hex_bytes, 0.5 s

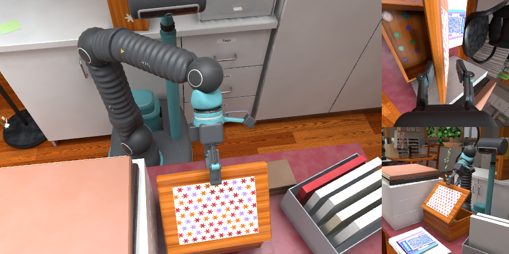R 48 652 336, 9 79 -61, 12 -61 -78, 47. Camera 1523, -1 81 59, 100 1 0

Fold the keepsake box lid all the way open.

807C599509098027F7873
